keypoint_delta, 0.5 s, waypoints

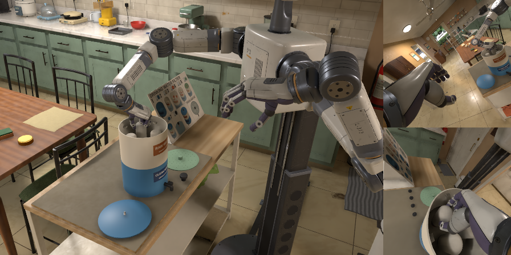R -196 692 1240, -8 97 21, 94 0 33, 25, tips 15 19 124, 15 73 125, 6 45 63, -10 43 56, -22 42 51. L 123 344 665, -37 91 17, 83 41 -39, 50, tips 15 -14 125, 21 -79 125, 4 -79 125, -13 -80 121, -27 -82 110. Base. Camera 1776, 1 49 87, 100 -3 0

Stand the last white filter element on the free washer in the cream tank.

R500510501514501504486500494t501511498i501489498m500500501r500499500l500500500 L500500500497498502504502499t500500500i500500500m500500500r500500500l500500500 B500500500
